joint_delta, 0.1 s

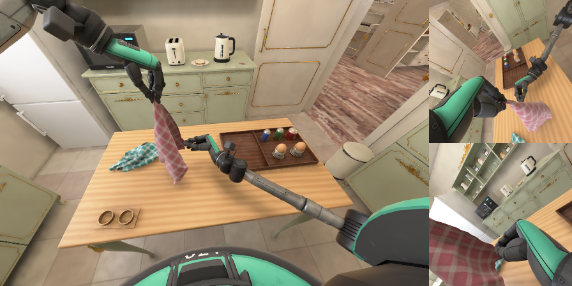R joints 16 33 -49 105 139 11 -19, 478 39 156, 25 96 -9, 97 -25 0, 0, tips 14 41 125, 17 51 125, 4 47 126, -13 47 121, -28 49 110. L joints 84 48 -60 101 101 -80 -17, 459 100 363, -1 0 -100, -33 95 0, 0, tips 15 -43 125, 22 -52 126, 3 -48 126, -13 -47 122, -28 -49 110. Torso joints 368. Base. Head -8 46. Camera 90 -11 566, 67 -10 -74, -14 -99 0

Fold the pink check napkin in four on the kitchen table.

R569551457488546446512500t503522491i502487495m501494496r500501500l500501500 L499506499503491505515501t503479491i497515494m502505497r500500500l500500500 B500500500
